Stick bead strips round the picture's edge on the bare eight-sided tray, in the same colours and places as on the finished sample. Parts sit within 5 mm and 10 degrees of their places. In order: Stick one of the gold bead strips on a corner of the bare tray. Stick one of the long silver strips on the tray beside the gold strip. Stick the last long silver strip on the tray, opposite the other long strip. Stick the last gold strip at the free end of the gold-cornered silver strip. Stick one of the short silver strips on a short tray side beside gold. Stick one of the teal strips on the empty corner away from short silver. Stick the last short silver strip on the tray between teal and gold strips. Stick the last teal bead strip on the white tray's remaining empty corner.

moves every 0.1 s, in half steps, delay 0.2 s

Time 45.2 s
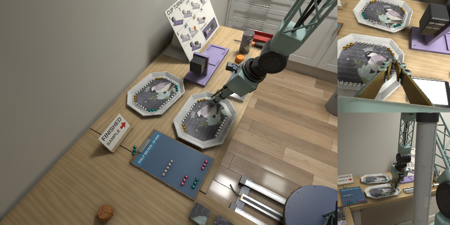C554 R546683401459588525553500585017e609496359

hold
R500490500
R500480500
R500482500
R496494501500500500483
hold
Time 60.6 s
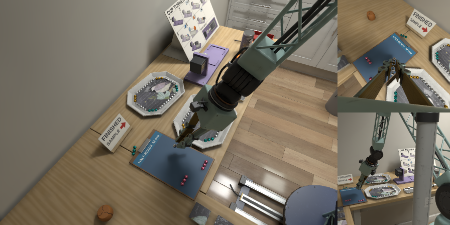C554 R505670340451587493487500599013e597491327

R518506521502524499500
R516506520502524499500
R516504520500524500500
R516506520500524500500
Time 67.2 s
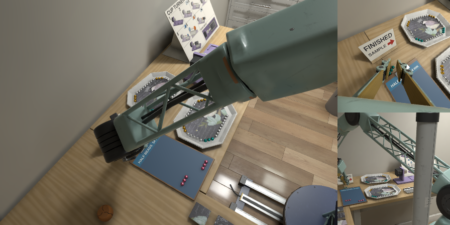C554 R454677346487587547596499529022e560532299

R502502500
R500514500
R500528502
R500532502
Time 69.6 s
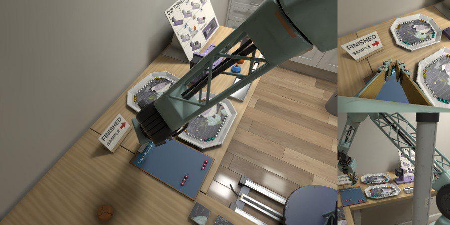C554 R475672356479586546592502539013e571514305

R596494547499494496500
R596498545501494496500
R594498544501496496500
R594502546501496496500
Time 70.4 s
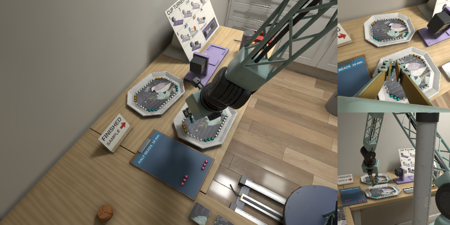C554 R516670375475586544588501548013e591494320

R593510544499496498500
R589512541500494498500
R585516540500494498500
R578516536500494498500
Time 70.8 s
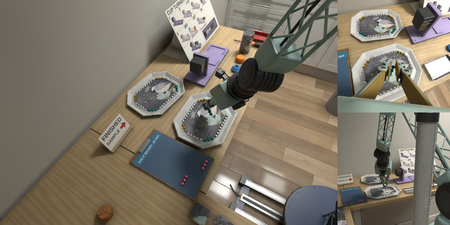C554 R537672384473587542585501552013e600489330

R569516532501494496500
R548514521501496496500
R526508512500498498500
R511504505
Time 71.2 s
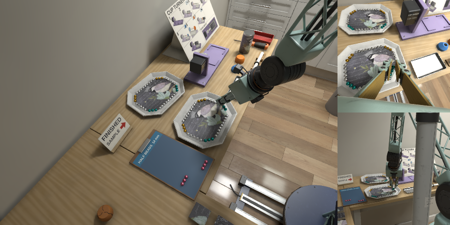C554 R553675392471587541582501557013e606488341

R505502503
hold
hold
hold
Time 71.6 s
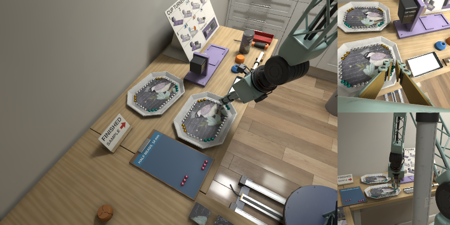C554 R555676393471587541582500557013e607489343

R500516502500510500500
R500532502500518500500
R498534501502514500500
R500522498
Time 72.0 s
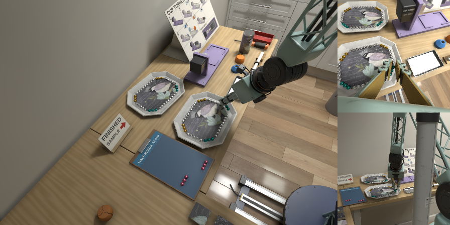C554 R555678393473587541585501553013e606490343

R500512498
R500508500500500500510
R500504500500500500505
hold
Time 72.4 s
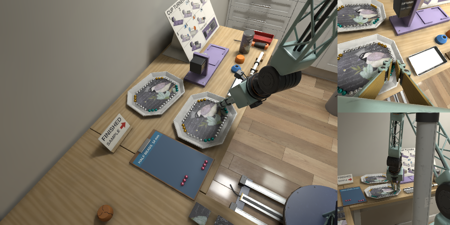C554 R555682393475586544587500550013e601494343

hold
hold
hold
R500488500
R500478498
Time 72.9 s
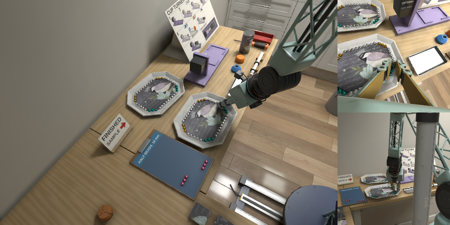C554 R555683393475586544587500550018e600495343

R506482485
R506494475498500500482
R504500481
R501502494
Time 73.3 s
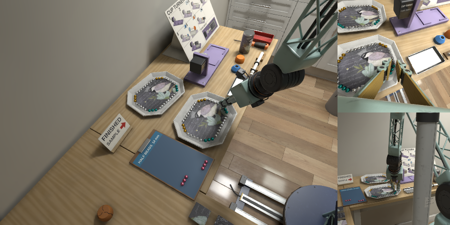C554 R556680391475587543587500550018e602492342

R498508500
R498510500
R500510500
R500508500
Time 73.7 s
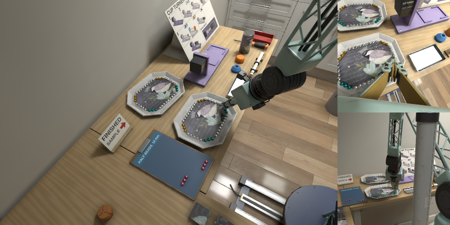C554 R556680389475587543587500550000e602492341

hold
hold
R500482500
R498458500500500498540
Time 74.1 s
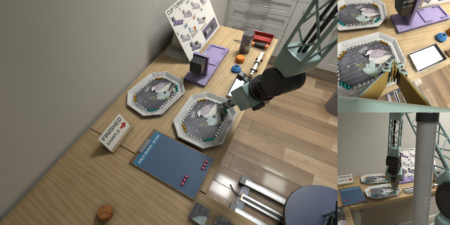C554 R556681389475587543587501550000e601493341

R482434488500500498540
R463430475499500498540
R454434467497500497540
R452442466498500500540
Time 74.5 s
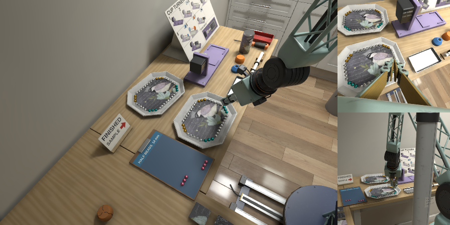C554 R553671388475587543587500550008e606487337

R450446466498500500540
R451446464498500500540
R452448466498500500540
R457454472498500500528
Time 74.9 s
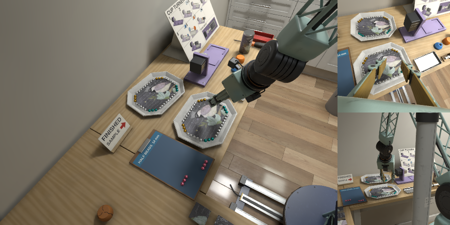C554 R543658380476588542587500550065e611479326

R468466480
R480478487
R491488494
R498496500
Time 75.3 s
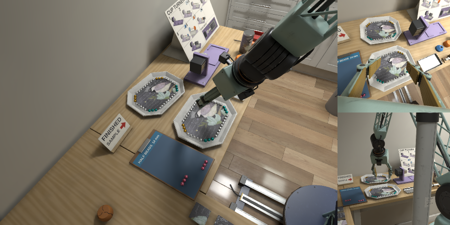C554 R535649374477588541587499550100e614475319

hold
R500500500
R500500500
hold
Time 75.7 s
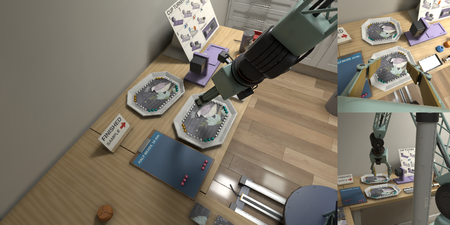C554 R534648374477588541587500550100e614475318

hold
hold
hold
hold
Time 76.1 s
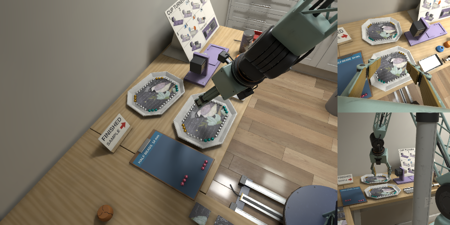C554 R534648374477588541587500550100e614475318

hold
hold
hold
hold
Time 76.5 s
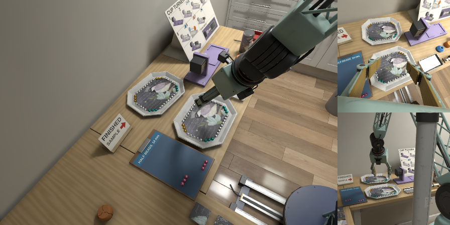C554 R534648374477588541587500550100e614475318

done
